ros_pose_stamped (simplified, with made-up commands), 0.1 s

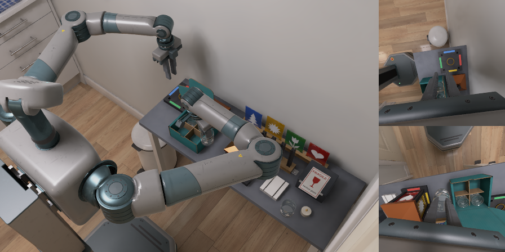R 551 -153 159, 17 -6 -98, 32 95 0, 21. L 669 140 231, 0 0 -100, 100 0 0, 24. Base. Camera -80 -713 1405, 40 42 -81, 64 -76 -7
right_pose: {position: {x: 0.5511, y: -0.1530, z: 0.1592}, orientation: {x: 0.164, y: 0.982, z: -0.016, w: 0.088}}
right_gripper: {position: 0.0209}
left_pose: {position: {x: 0.6692, y: 0.1395, z: 0.2306}, orientation: {x: -0.708, y: -0.707, z: 0.000, w: 0.000}}
left_gripper: {position: 0.0237}
base: {forward: 0.0000, left: 0.0000, turn_left: 0.000}

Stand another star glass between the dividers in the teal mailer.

right_pose: {position: {x: 0.5589, y: -0.1075, z: 0.1522}, orientation: {x: 0.069, y: 0.994, z: -0.007, w: 0.089}}
right_gripper: {position: 0.0252}
left_pose: {position: {x: 0.6693, y: 0.1394, z: 0.2306}, orientation: {x: -0.708, y: -0.707, z: 0.000, w: 0.000}}
base: {forward: 0.0000, left: 0.0002, turn_left: 0.000}
